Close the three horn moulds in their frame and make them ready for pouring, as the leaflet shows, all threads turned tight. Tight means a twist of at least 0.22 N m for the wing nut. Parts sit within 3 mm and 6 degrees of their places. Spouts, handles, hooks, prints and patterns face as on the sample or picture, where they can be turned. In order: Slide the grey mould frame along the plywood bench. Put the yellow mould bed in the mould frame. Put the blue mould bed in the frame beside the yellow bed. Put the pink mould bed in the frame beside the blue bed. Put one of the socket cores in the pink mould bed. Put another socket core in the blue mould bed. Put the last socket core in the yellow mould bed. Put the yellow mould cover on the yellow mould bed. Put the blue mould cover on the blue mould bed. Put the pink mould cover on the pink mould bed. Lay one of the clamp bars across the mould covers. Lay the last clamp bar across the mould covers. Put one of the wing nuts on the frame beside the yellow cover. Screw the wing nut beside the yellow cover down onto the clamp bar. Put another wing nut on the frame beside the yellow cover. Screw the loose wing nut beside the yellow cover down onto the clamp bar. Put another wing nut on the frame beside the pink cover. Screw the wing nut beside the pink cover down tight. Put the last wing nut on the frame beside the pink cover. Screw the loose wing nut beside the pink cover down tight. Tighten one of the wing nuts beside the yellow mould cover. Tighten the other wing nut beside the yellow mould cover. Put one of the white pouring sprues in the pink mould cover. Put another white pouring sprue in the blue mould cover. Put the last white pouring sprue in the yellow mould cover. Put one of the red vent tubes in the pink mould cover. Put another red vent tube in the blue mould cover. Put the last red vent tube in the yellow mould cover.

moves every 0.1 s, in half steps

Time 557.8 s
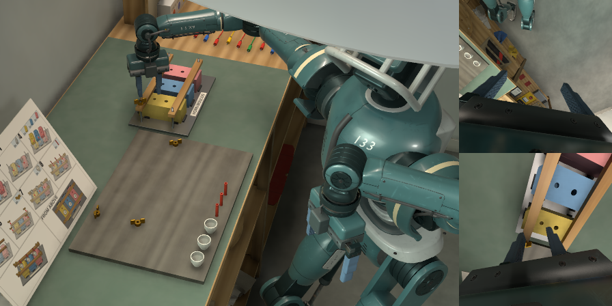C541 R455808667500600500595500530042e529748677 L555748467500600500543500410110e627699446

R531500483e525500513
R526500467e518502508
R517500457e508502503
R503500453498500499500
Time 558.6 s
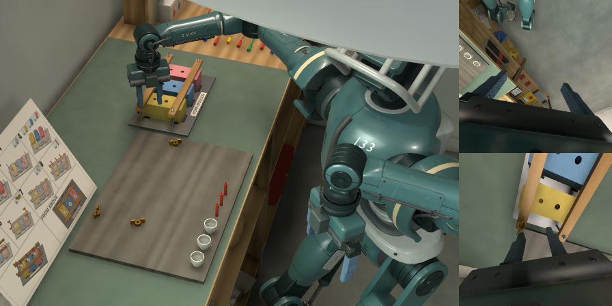C541 R455809655501600500595500530042e528750676 L555748467500600500543500410110e627699446

R466500512e475500485
R474500533e484498492
R482500547e492498497
R497502547
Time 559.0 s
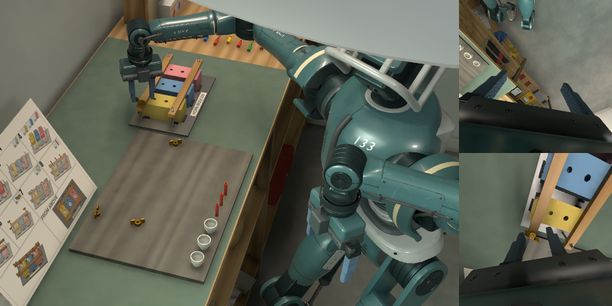C541 R450808662500600499595500530043e524750674 L555748467500600500543500410110e627699446

R511502537
R523500525
R533500515
R535500501
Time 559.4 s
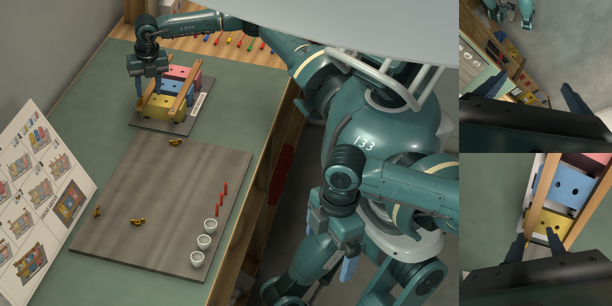C541 R455809667500600499595500530043e529749676 L555748467500600500543500410110e627699446

R534500486
R527500465e516502508
R518500453e506504502
R503500453e491504495
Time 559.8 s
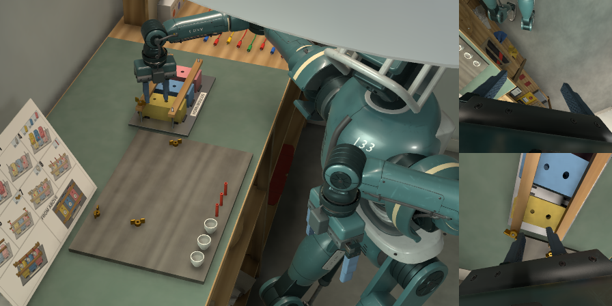C541 R460809659500600500595500530042e533748679 L555748467500600500543500410110e627699446

R491498463
R491500478
hold
hold
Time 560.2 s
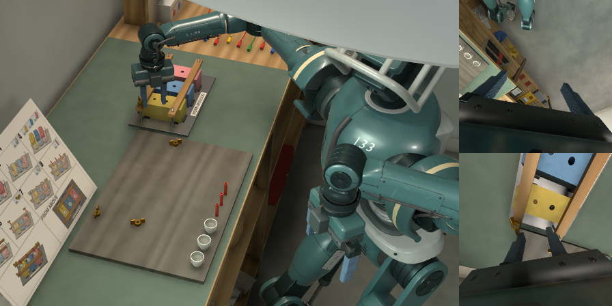C541 R459809656500600500595500530042e531749677 L555748467500600500543500410110e627699446

R485500495
R471500492
R464500501
R466500514
